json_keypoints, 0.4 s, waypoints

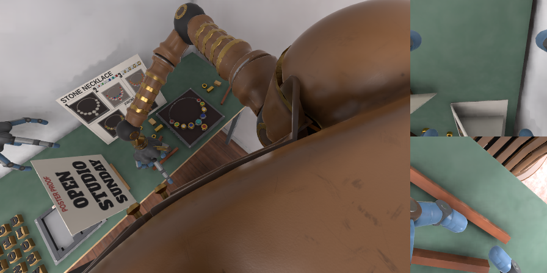R 393 36 29, -19 -1 -98, 0 100 -1, 46, tips 0 -33 163, 146 0 157, 0 33 163, -146 0 157. L 737 418 167, 2 -20 -98, 68 72 -14, 190, tips 0 105 179, 105 0 179, 0 -105 179, -105 0 179. Base. Camera 84 -33 811, 31 -25 -92, -61 -79 0
{"right": {"points": [415.9, 36.3, 147.0, 392.9, 2.6, 29.4, 392.9, 68.6, 29.0], "thumb": [0.0, -32.9, 162.7], "index": [145.7, -0.2, 157.4], "middle": [-0.2, 32.7, 162.7], "ring": [-146.1, 0.4, 157.4]}, "left": {"points": [734.7, 442.9, 284.7, 809.0, 493.9, 153.0, 665.5, 342.8, 181.5], "thumb": [0.0, 105.0, 179.0], "index": [104.9, 0.0, 178.8], "middle": [0.0, -104.9, 178.8], "ring": [-104.9, 0.0, 178.8]}, "base": [0.0, 0.0, 0.000]}

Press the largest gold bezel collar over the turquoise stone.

{"right": {"points": [414.0, 36.0, 162.3, 392.9, 2.7, 44.3, 392.9, 68.4, 44.1], "thumb": [0.0, -33.1, 162.9], "index": [145.5, -0.2, 157.7], "middle": [-0.2, 32.1, 162.8], "ring": [-146.1, 0.5, 157.9]}, "left": {"points": [734.6, 442.3, 285.1, 808.9, 493.4, 153.5, 665.5, 342.5, 181.7], "thumb": [0.0, 105.1, 179.0], "index": [104.8, 0.0, 179.3], "middle": [0.0, -104.8, 179.3], "ring": [-104.8, 0.0, 179.3]}, "base": [0.0, -0.2, 0.000]}
